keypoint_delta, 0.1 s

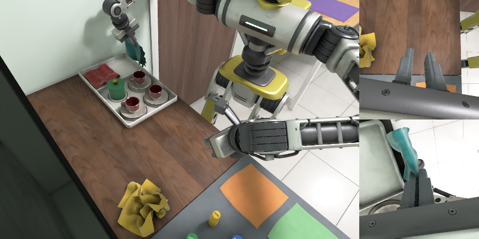R -180 635 1002, 30 91 27, 67 -41 62, 2. L 112 510 368, -33 79 52, 84 0 54, 19. Base. Camera 750, 4 76 65, 100 -5 0

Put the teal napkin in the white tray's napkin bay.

R485509486508495508502497502 L500500500 B500500500
